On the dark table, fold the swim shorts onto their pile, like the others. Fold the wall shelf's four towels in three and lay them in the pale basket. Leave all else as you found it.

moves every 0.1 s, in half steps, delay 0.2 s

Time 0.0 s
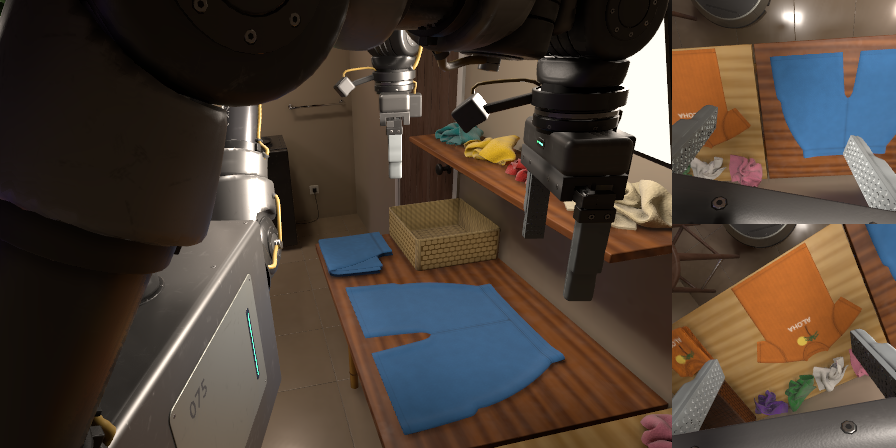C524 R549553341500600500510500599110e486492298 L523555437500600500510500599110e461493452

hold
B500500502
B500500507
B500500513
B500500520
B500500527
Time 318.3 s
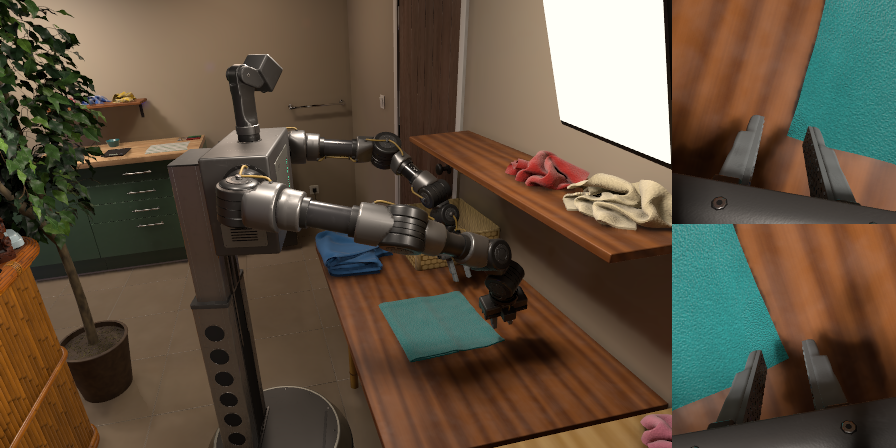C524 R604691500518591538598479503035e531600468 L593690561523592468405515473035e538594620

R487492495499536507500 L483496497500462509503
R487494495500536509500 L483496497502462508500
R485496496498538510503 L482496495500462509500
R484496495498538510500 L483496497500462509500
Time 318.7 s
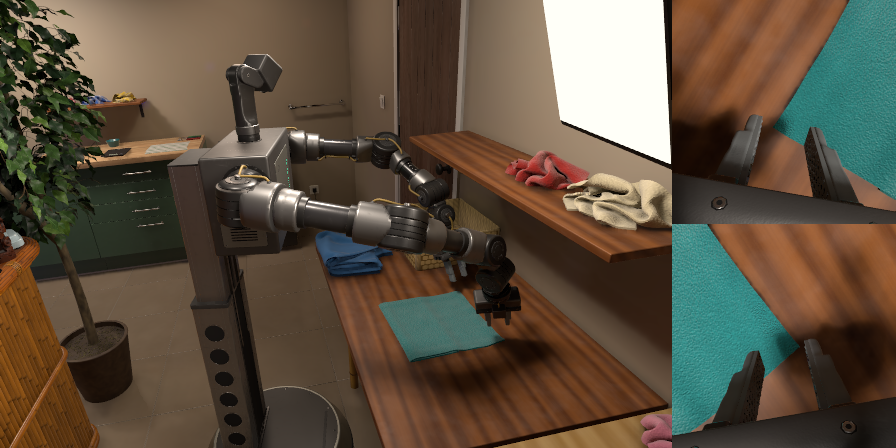C524 R601689499522592532596484478037e530597462 L590689561526593475415509448038e538593620

R485494496498536510500 L483496497499462507500
R485496496498536510500 L483496497501462506500
R485496496498538510500 L483496497502462508504
R484498495498538510500 L485496496502462508500
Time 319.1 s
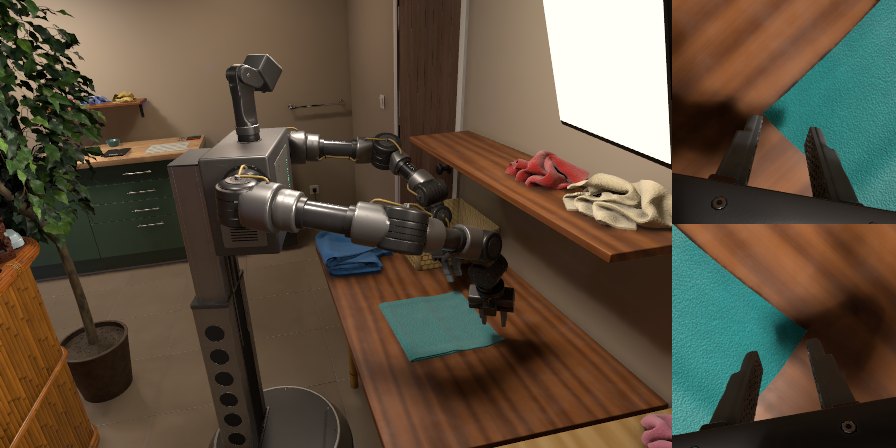C524 R598688498523594525588491454040e530596459 L586689560526595482431505427038e538594618

R484498495498536510504 L483498497500462509505
R485498496497536508500 L483498497500462509500
R486496498497536508503 L483498497500462509500
R485498496498538510500 L482498495499462507500
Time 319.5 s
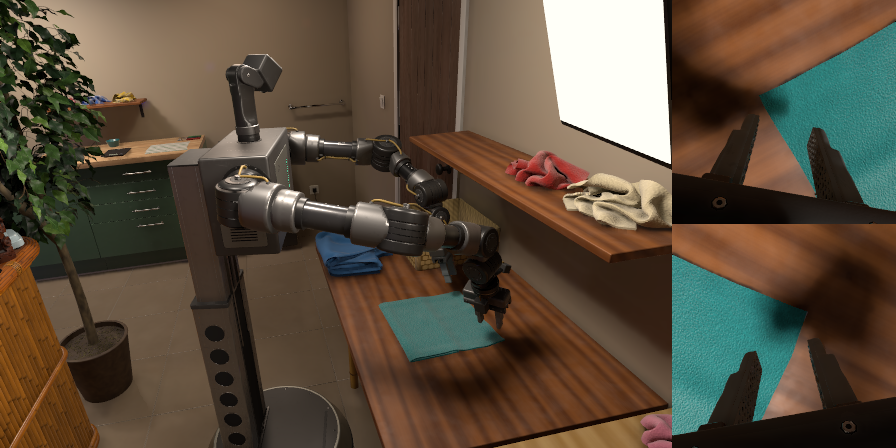C524 R595688497522596518574495433044e529596458 L583688559525596489453502412043e538595615

R485498496500538509500 L483498497501462506500
R485498496498536510500 L483498497502464508500
R485498496498536510503 L482498495500464509504
R485498496497538508500 L482500495500462509500
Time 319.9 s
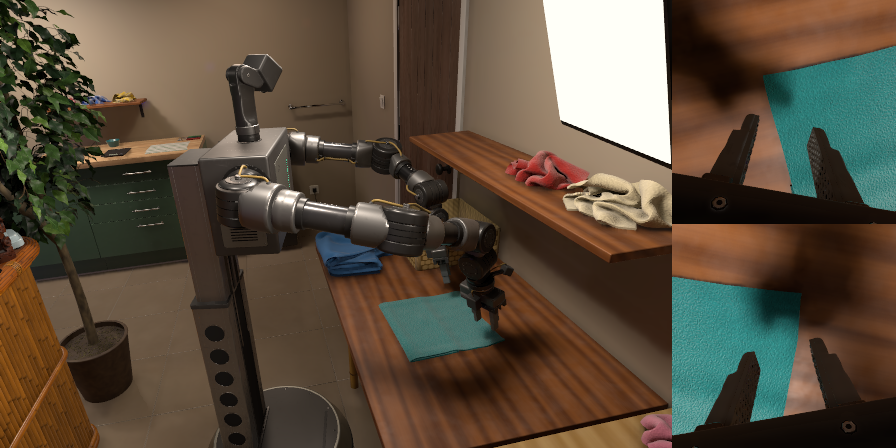C524 R592688497521597511554498416044e529596459 L580688559522597495477500403043e537596612

R485500496497538508500 L483500497502462508505
R483500497498536510500 L483500497502462508500
R483500497498536510500 L483500497499462507500
R483500497499536507500 L485500496499462507500
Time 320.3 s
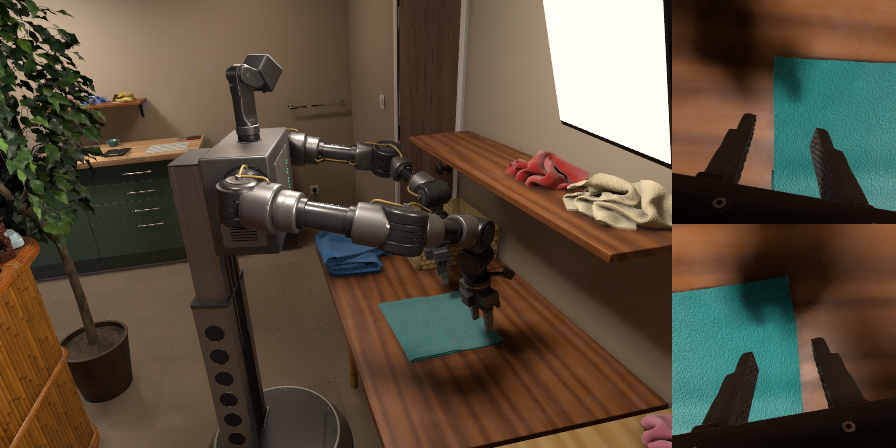C524 R589687496517598505531500405047e530597461 L576687558517599500503500400048e537598607

R486500498500538504500 L484500495498462505500
R485500496500538504500 L484500495500462504500e498496483
R485500496500536504500 L484500495500462504500e497488486
R486502498500536504500 L485500496497462504500e503486487
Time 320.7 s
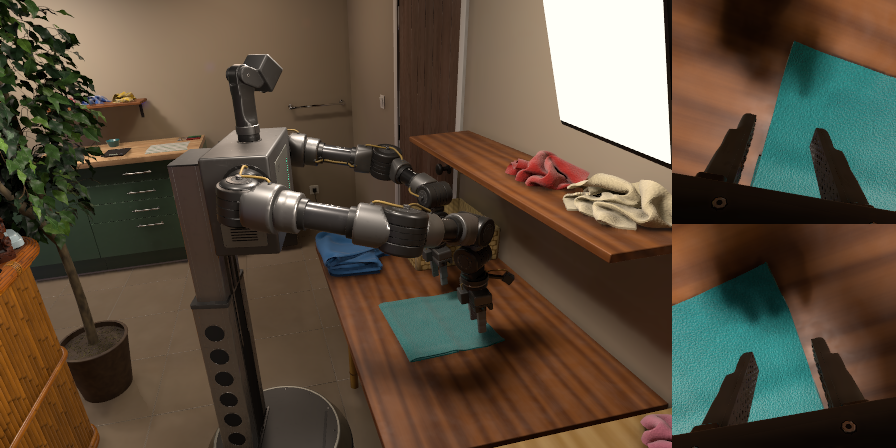C524 R586687495513599501505500400047e530598462 L573688557512599503530499405048e536599604

R487502500500536504500 L485500496497462504500e500490491
R484502499501536506500 L485504496498462505500e498492487
R486500498500536504500 L486502494498462505500e497490486
R486504498500536504500 L484502495500462504500e496490488
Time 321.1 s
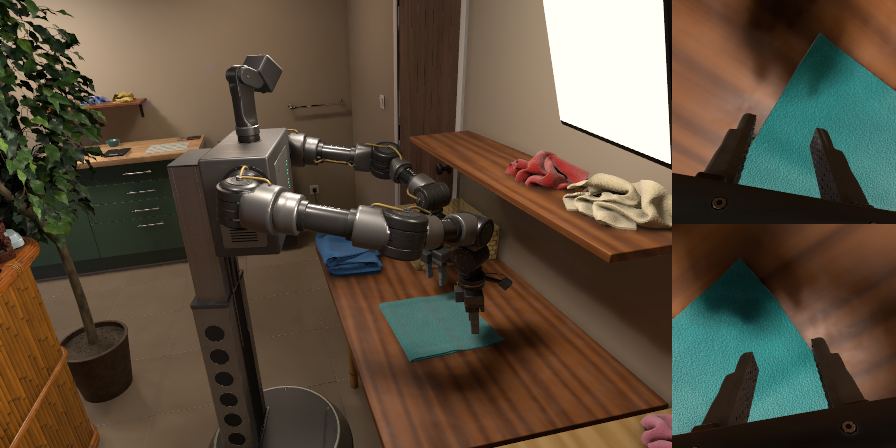C524 R583688495510600498480500402047e530600462 L570688556508600505554499416048e536597602

R486504498500536504503e504496507 L484502495499462503500e500490491
R484504499500536504500e505490506 L485504496497462504500e503492492
R487502500500538504500e503488505 L485504496497460504500e500492496
R485502501500538504500e504490507 L486502494498460505500e498494492
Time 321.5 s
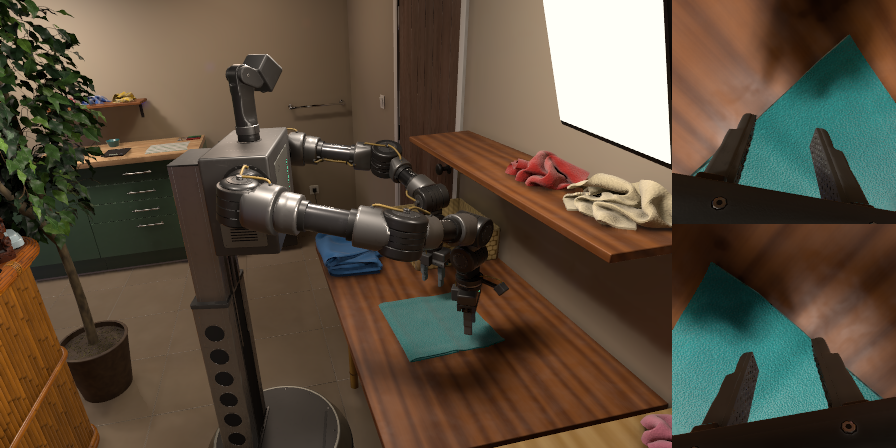C524 R580689494506600497456500410047e530600463 L567689555504600505574500433048e536595599

R487502500500536504500e504490507 L486504494498462505500e500498491
R486504498500536504500e503492505 L486504494498462505500e499502498
R486506498500536504500e503492505 L486504494497462504500e501506502
R485506501500536504500e503492505 L487504495499462503500e500504500
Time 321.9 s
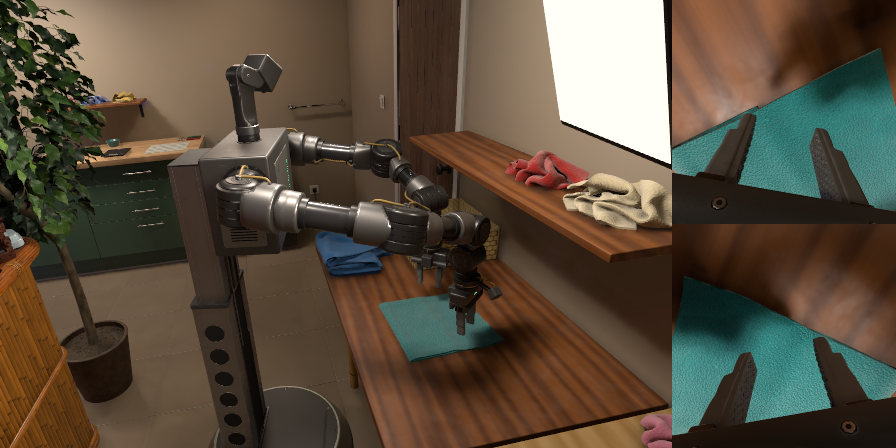C524 R577689494502600496435498424050e531598464 L564689554500600505590502456048e536594598

R486504503500536504500e502492504 L487506495499462503500e498502501
R485504501500536504500e502494504 L487506495498462505500e501506502
R487506500500536504500e501494502 L486506494498462505500e497510504
R487508500500536504500 L488506493498462505500
